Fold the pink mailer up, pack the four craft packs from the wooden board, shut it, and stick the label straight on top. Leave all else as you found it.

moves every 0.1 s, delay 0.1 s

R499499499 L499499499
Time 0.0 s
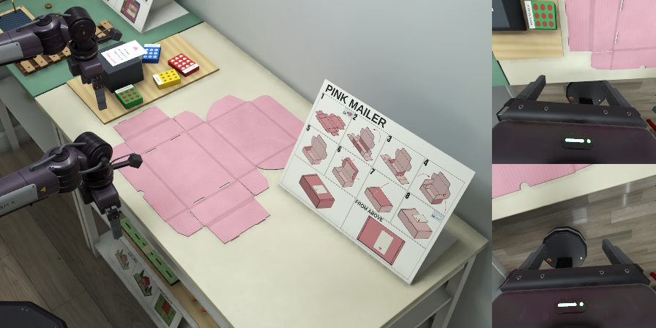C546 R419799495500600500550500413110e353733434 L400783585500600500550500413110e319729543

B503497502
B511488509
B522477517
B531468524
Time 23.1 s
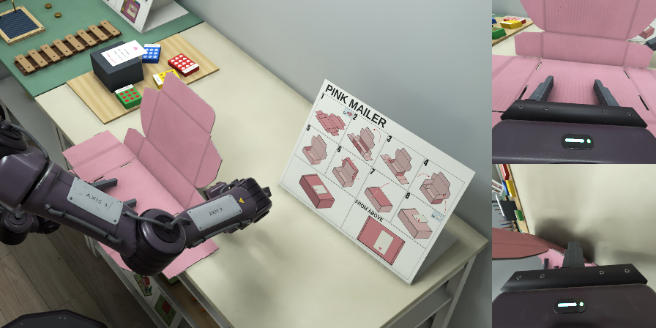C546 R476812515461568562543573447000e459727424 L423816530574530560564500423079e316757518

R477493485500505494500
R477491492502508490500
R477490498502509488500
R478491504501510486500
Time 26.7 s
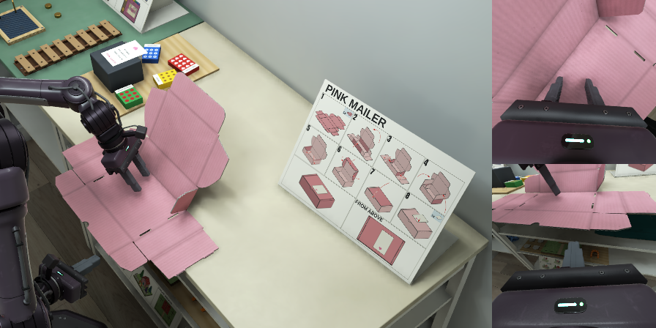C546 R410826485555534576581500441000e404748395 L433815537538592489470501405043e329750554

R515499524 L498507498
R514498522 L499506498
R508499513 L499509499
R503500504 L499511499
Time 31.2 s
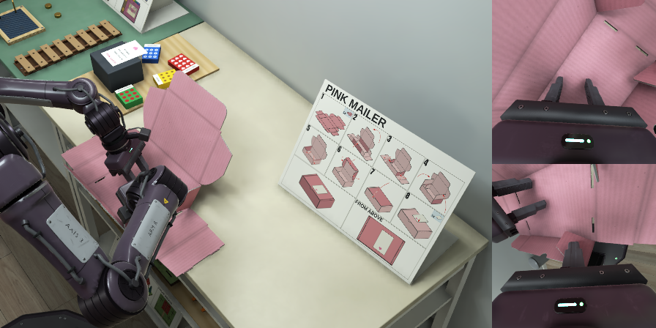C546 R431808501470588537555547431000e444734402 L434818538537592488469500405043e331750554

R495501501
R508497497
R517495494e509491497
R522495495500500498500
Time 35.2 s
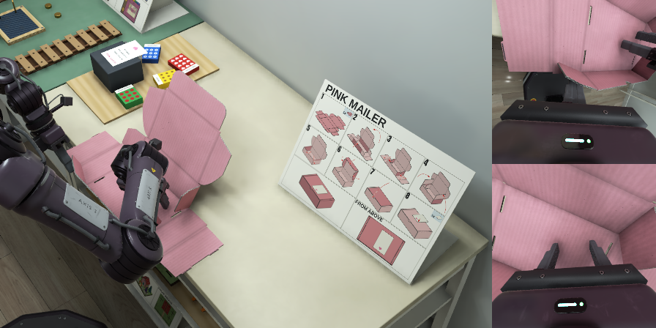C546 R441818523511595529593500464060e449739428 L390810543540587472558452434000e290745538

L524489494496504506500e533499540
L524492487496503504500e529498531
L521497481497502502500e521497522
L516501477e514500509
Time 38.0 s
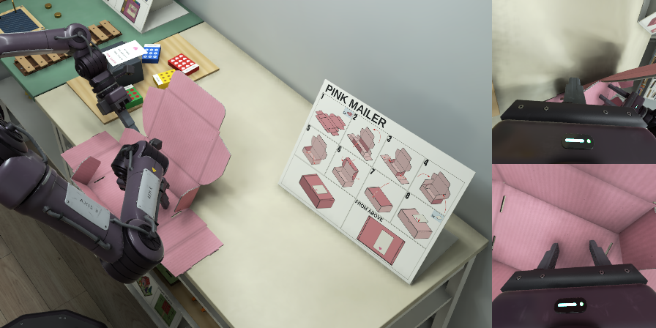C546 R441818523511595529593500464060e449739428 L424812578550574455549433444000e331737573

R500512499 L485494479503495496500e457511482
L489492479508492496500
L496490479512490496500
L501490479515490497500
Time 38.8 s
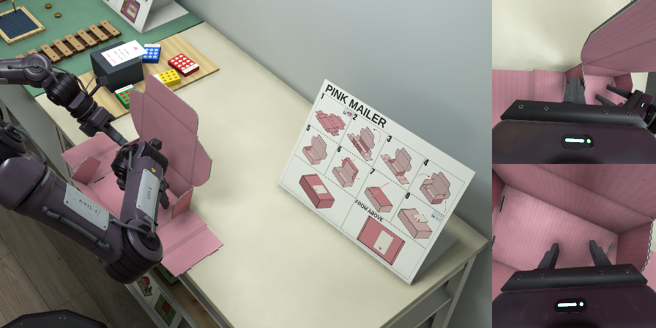C546 R441818523511595529593500464060e449739428 L422806560563577489555446436000e303743558

L524505484505500504500
L525508488502500502500
L517506494
L503501499
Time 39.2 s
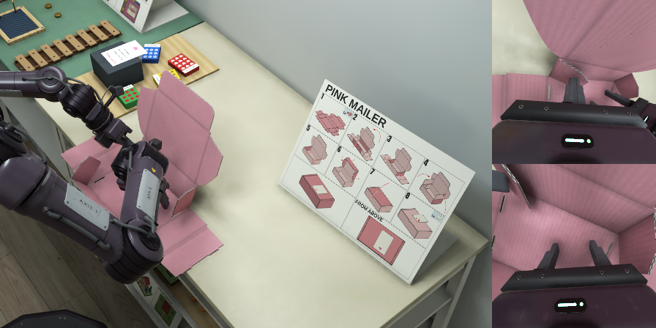C546 R441818523511595529593500464060e449739428 L432808554559580494558453434000e312748554

L488496504
L476493508
L470495508
L468499506
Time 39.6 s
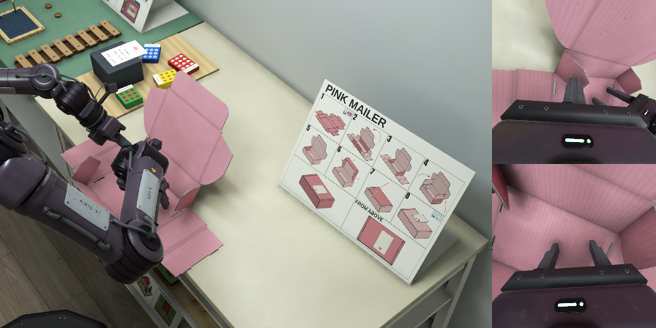C546 R441818523511595529593500464060e449739428 L427807555559580495558453434000e309747555

L465503504502501499500
L463505504504503497500
L463504506507505493500
L465501508511507491500
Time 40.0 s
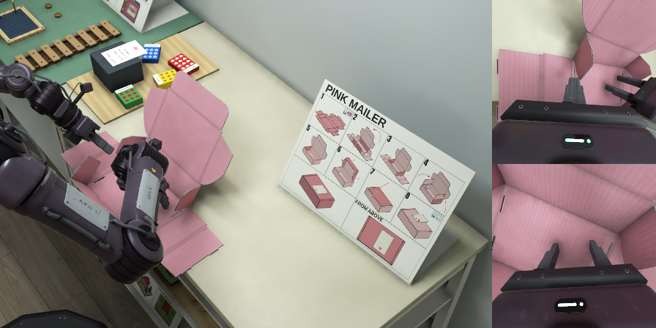C546 R441818523511595529593500464060e449739428 L411807557561579496556454431000e294739556

L468501504513508490500
L472503498513508490500e473473499
L473505493513507490500e479478497
L474506491513507489500
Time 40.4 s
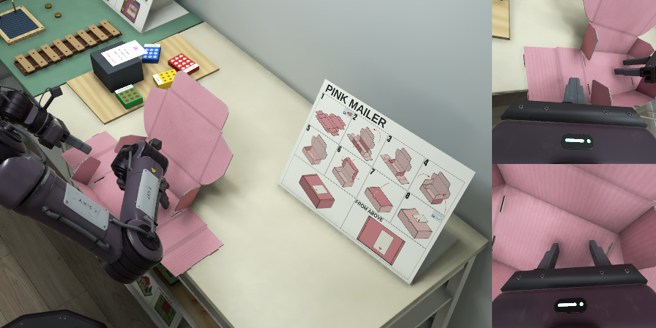C546 R441818523511595529593500464060e449739428 L395808558573569502539461416000e279726556

L474506490513508489500
L473506490513508490500
L473506490513508490500
L475507490513508490500
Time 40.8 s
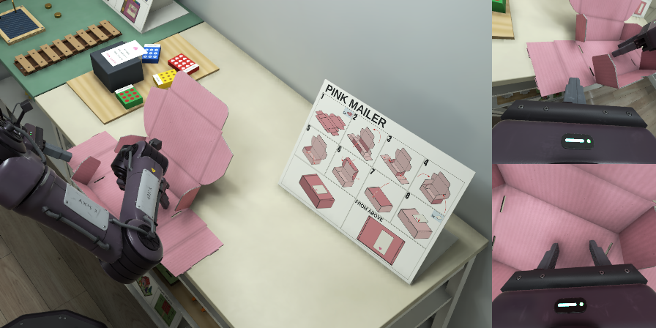C546 R441818523511595529593500464060e449739428 L383810554583555505522474406000e272720554

L479513493513507490500
L483521496512507490500
L489532501512508490500
L495537504512508490500
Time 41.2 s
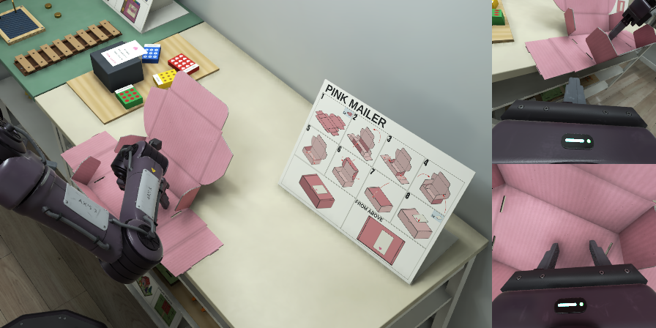C546 R441818523511595529593500464060e449739428 L375816551590543504510489401000e271721549

L499524503507505494500
L500508500
hold
hold
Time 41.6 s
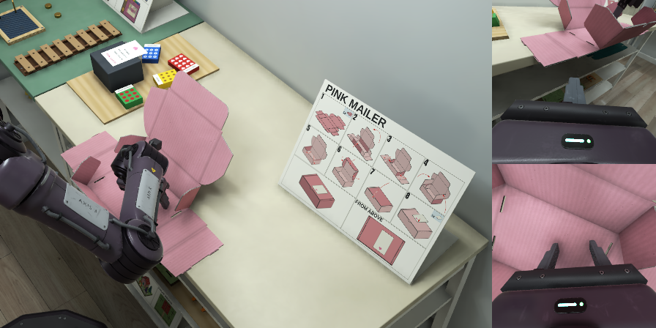C546 R441818523511595529593500464060e449739428 L373826552594533502502500400000e276731545

hold
L501500501
L502500501
L502500501
L502500501
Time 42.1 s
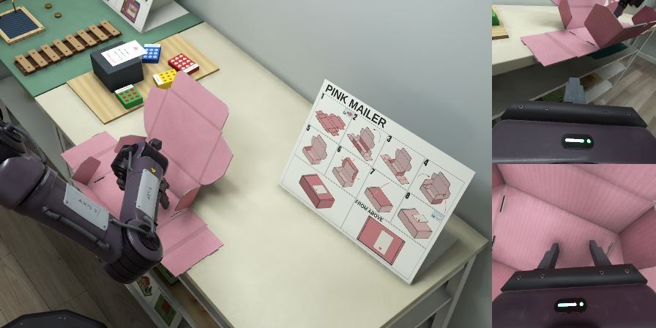C546 R441818523511595529593500464060e449739428 L373826552594534502502499400000e276730545

hold
hold
hold
L510500508
L519500516500501500500
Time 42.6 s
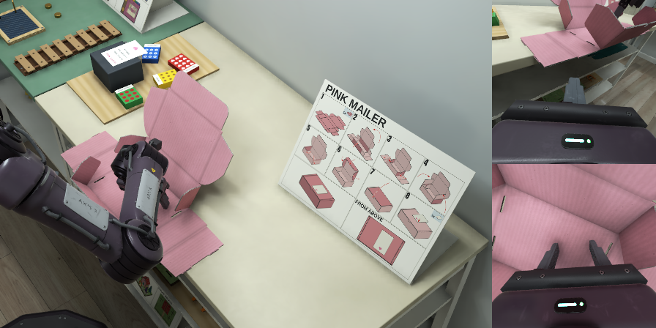C546 R441818523511595529593500464060e449739428 L373826552594534502502499400000e276731545

L523499520501502500500
L521497519500503500500
L516490514500504500500
L510482509500505500500
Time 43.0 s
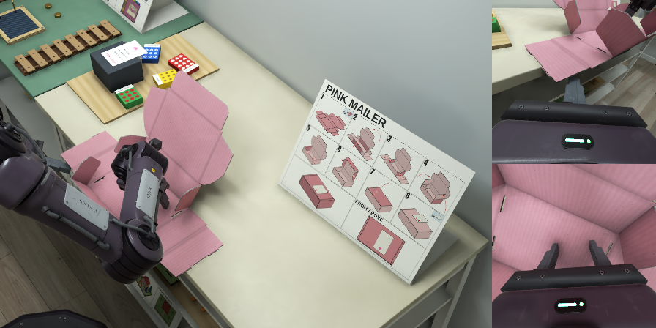C546 R441818523511595529593500464060e449739428 L381826559594534500500500400000e281733549

L507476504497505501500
L507472500494504501500
L510470499492503501500
L513470498489501502500
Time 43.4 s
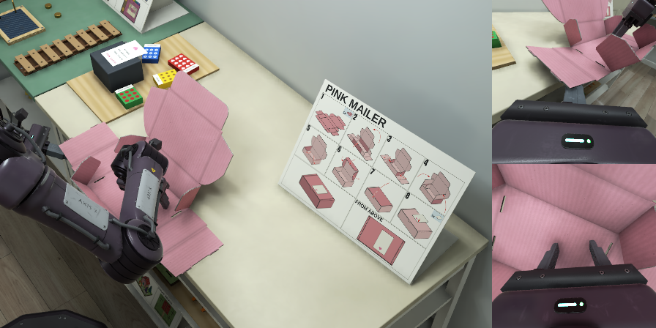C546 R441818523511595529593500464060e449739428 L385816562594534491492495400000e279726556

L515474497487499506500
L515479495487498510500
L515483495488498512500
L514486495489497513500
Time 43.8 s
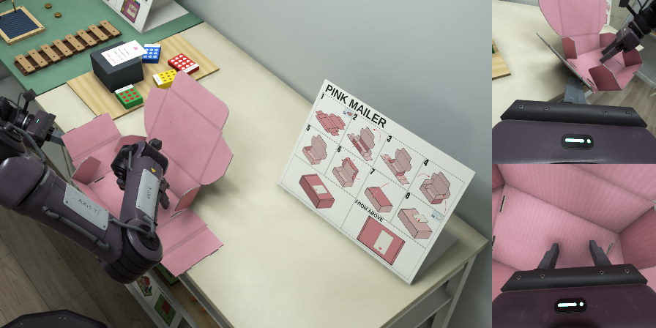C546 R441818523511595529593500464060e449739428 L391804560590540485494477403000e277719562

L514488494490496513500
L515489493491495513500
L518492492492494513500
L521494490494492513500
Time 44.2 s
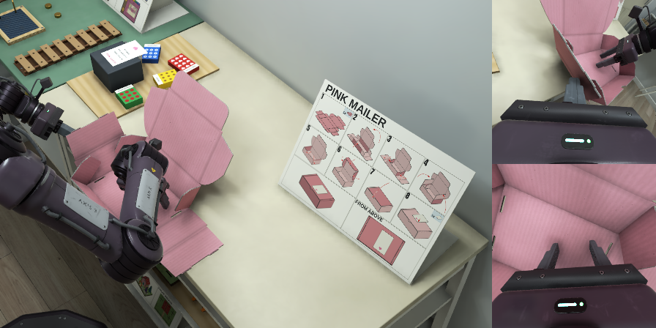C546 R441818523511595529593500464060e449739428 L397799558582555483506462408000e279716566

L523497486496492512500
L525499483497492510500
L525502480498495506500e518527492
L521504480
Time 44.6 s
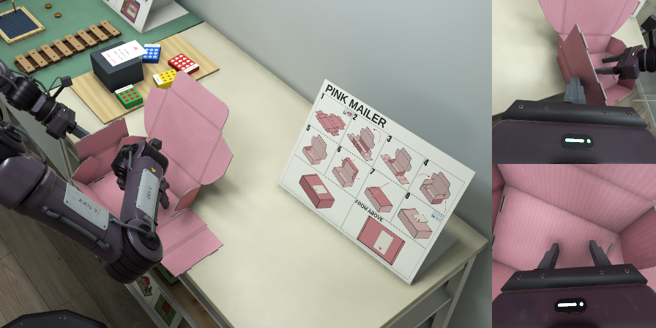C546 R441818523511595529593500464060e449739428 L405797553574566487522458412000e284725564

L503502497
L486499516501501499510
L477500523501504496509
L476502522502506492519
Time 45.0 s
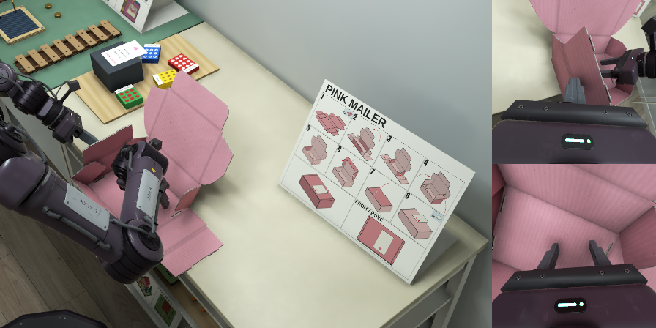C546 R441818523511595529593500464060e449739428 L408797551572569489526459413000e286727564

L478504519504508488500
L479506517505509487523
L482508515507508486500
L486511514509506486532
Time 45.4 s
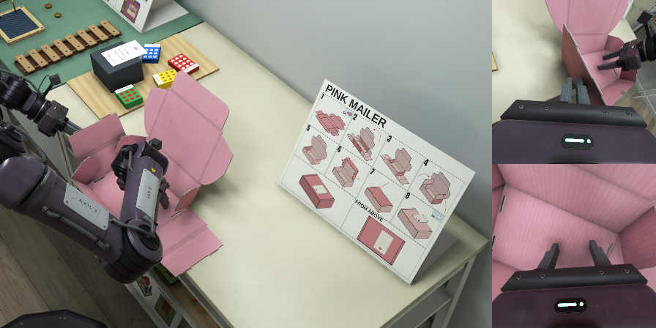C546 R441818523511595529593500464060e449739428 L398799559580557483509460409008e280717567

L488512512510504486500
L489512510510503487500
L493508506507502492500
hold
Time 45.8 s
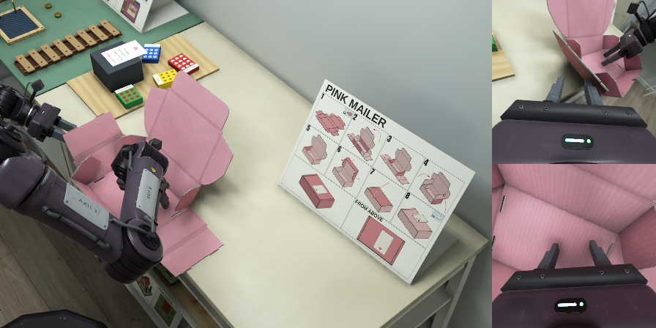C546 R441818523511595529593500464060e449739428 L392804565589542484495474404040e278718564

hold
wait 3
L501500499
hold
hold
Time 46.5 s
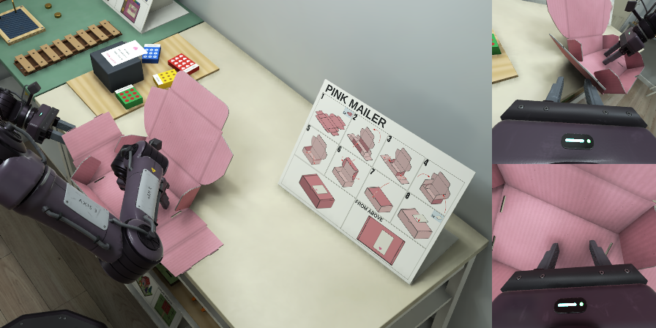C546 R441818523511595529593500464060e449739428 L391804565590540484494476403040e278719563

hold
R502499499499498500500
R504486500499495500506
R503474500499490500500e510491503
R500469496498486500513
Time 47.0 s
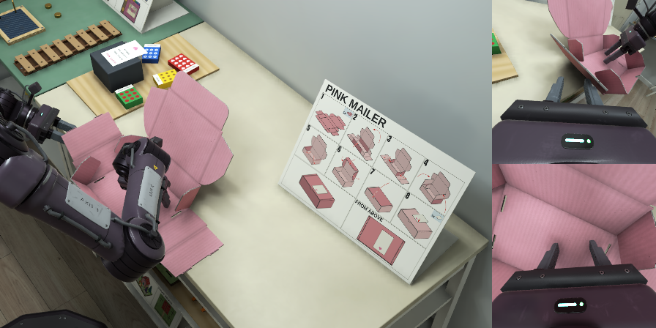C546 R442817523511595528594500466060e449738428 L391805565590540484494476403040e278719563

R499473494497483500500
R499479493496482501506
R500481493495482500500
R499482494495483500507e513485511
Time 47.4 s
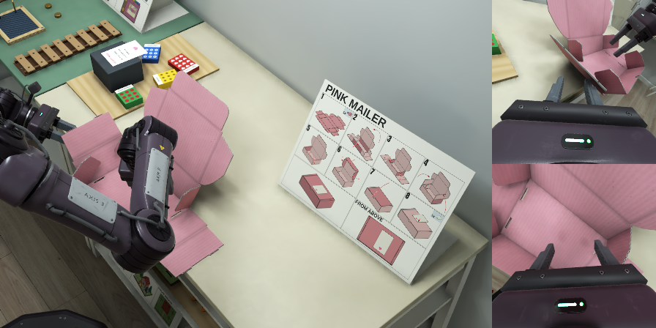C546 R442805522503596526600499491079e454734430 L391804565590540484494476403040e278719563

R499483493496483500500e516480511
R500483491496483500506e516479509
R502485489496482500500e515479506
R505489487496482500507e514478503
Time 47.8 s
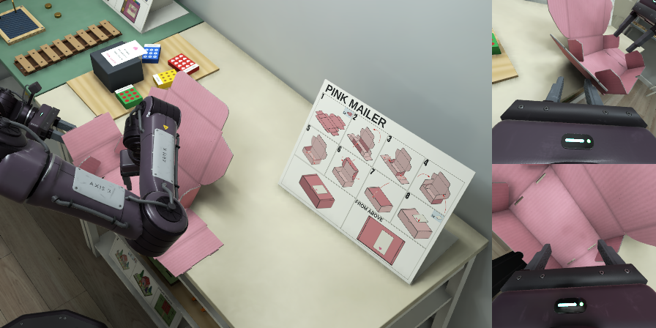C546 R442797519497598520598499517092e460726434 L391805565590540484494476403040e278719563

R509494483497483499500e512479498
R512498480497483498507e511480493
R514500478497482499500e510480491
R515501478497483499504e509480491
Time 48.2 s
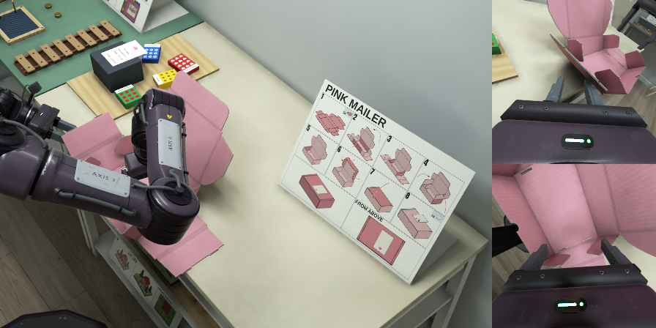C546 R445794514495599514592499540105e466717432 L391805565590540484494476403040e278719563

R512506481498486499500e507484493
R508510486499490499500e504490496
R505508492499494499500e502494499
hold
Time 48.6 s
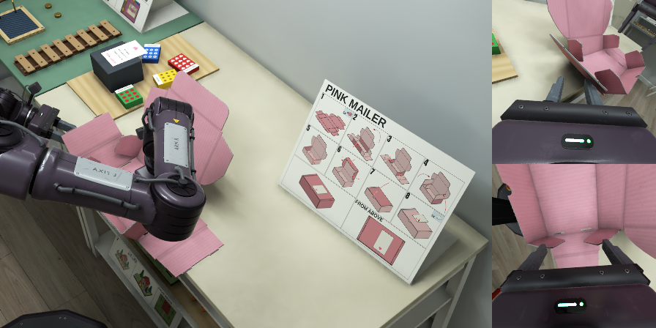C546 R451796505494599509579500562110e469710429 L391805565590540484494476403040e278719563

hold
hold
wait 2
R499499499
R499499498
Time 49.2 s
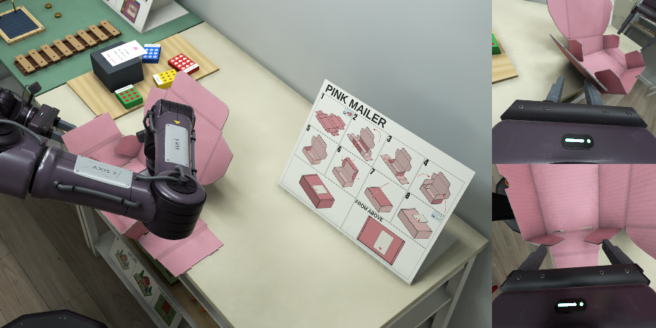C546 R452797504494599508578500563110e469709429 L391805565590540484494476403040e278719563

hold
hold
hold
R499503499
R499506499
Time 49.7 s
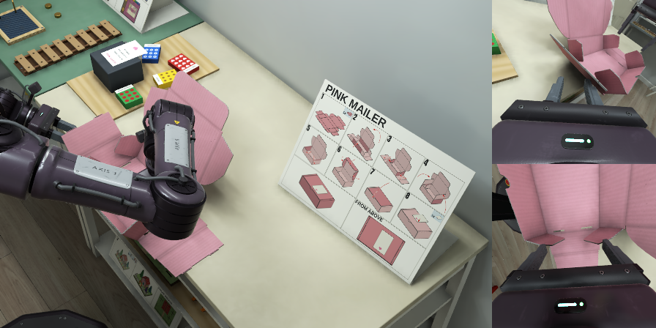C546 R451797504494599508578499563110e469709429 L391805565590540484494476403040e278719563

R498507498
R498507499501501500476
R497506500500500500500
R496506501500499500463
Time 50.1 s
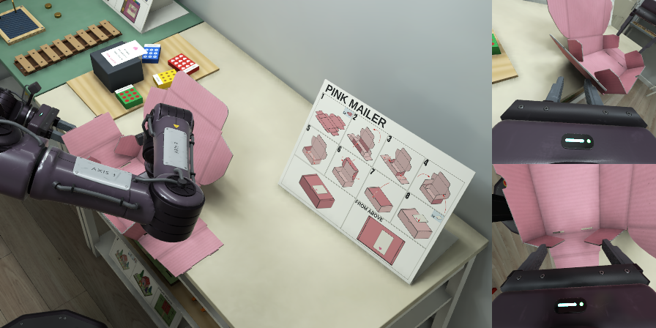C546 R451799504495599509578498562109e469710428 L391804565590540484494476403040e278719563

R494507503500498500500
R494506504499498501463
R494506504500498501500
R494505504500498500480
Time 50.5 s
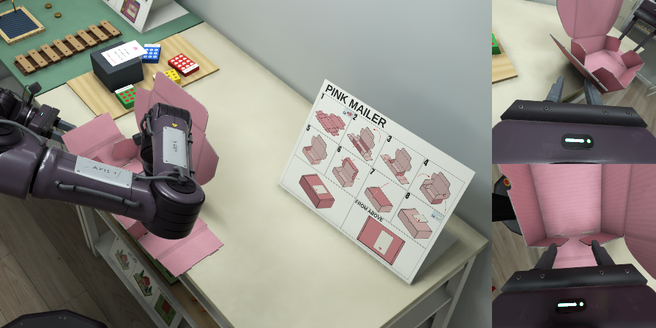C546 R449800506495599509577499564068e468711431 L391805565590540484494476403040e278719563

R493505503
R493505504500499501493
R494507503
R495508503
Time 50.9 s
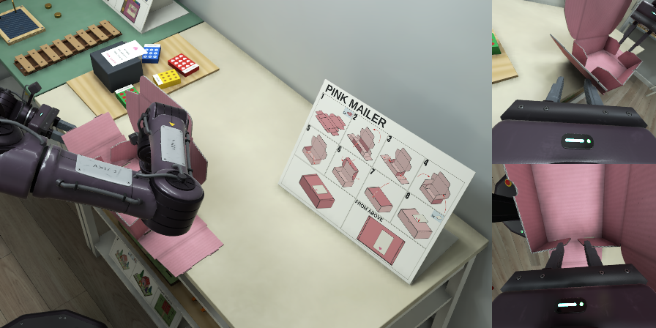C546 R447802509494599509575499566040e468713433 L391805565590540484494476403040e278719563

R495510501499500500500
R496511499
R499510497
R500509495
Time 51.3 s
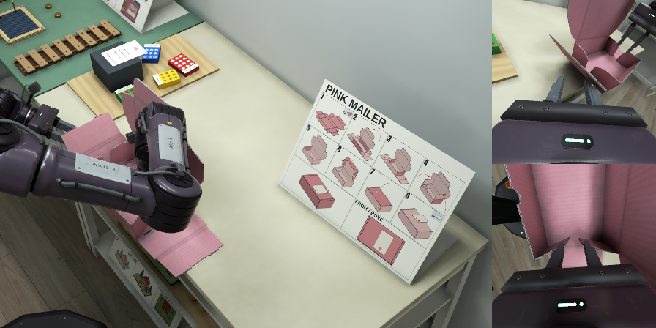C546 R445804511494599509575499566038e467714436 L391805565590540484494476403040e278719563

hold
hold
hold
L505495496495498506503
L509491493491497512511
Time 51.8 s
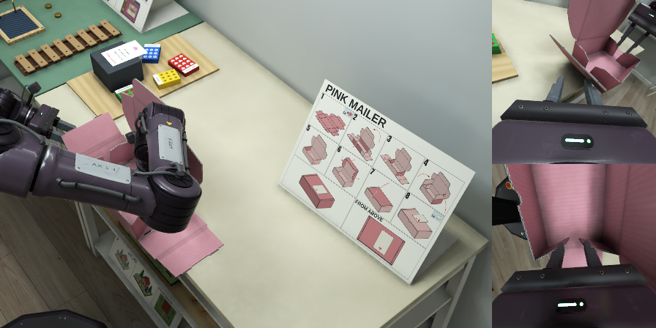C546 R444804511493599509575499566038e467714436 L391805565590540484494476403040e278719563

L512489494490496514500
L513490495490495514507
L514491495491493514500
L515491495494491514500
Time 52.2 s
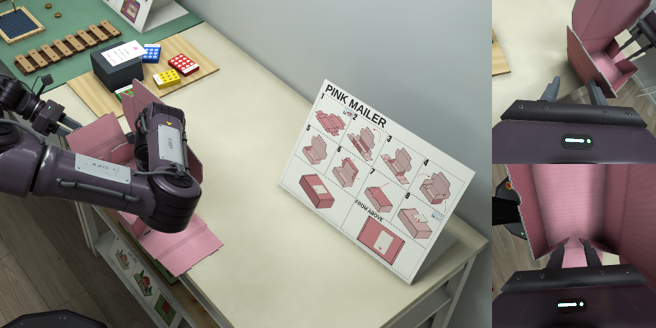C546 R444804511493599509575499566038e467714436 L396801563582555483506462408053e279716566

L515491494495489513500
L514491494496487512500
L512491495496486510500
L511492496496485508500
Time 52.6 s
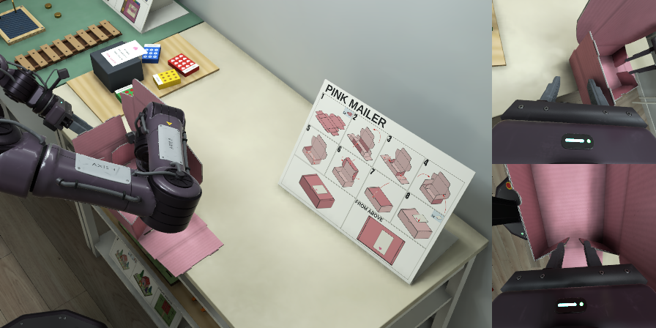C546 R444804511493599509575499566038e467714436 L401798562573567489526457413053e282719567

L512492495496484507500
L512492494497484507500
L515494492499487506500
L518497489501491506500
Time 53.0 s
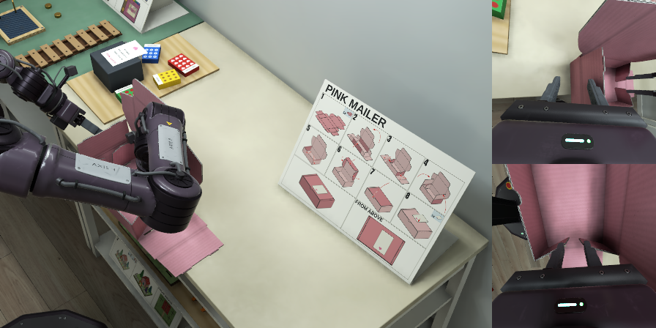C546 R444804511493599509575499566038e467714436 L406795560566575501550457425053e286727564

L518501489503496505500
L517504488504499504500
L514508487504500504500e519516496
L511511487504500504500
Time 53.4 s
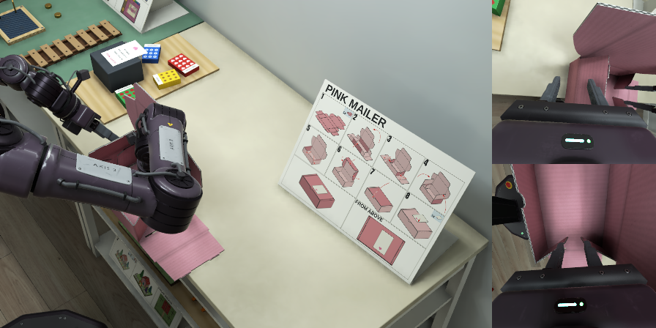C546 R445804511493599509575499566039e467714436 L413794556559580510562463430053e295737560

L509514490504500504500
L507517492504500504497
L505519495506500504500
L503520496507500505494
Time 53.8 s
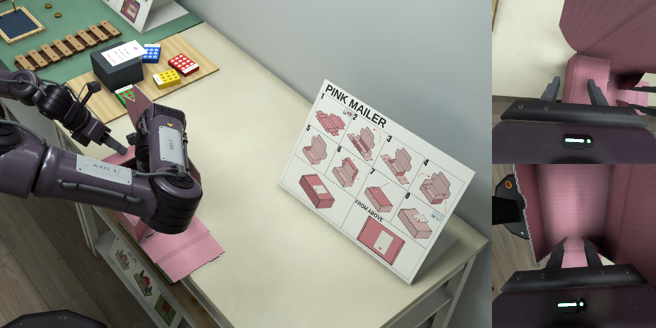C546 R445805510493599509575499566040e467714436 L418800552553583515564472428053e302742559

L501519498507500506500
R500505496499499500500 L500517499507501507495
L498518500507500507500
L497518501506500506489
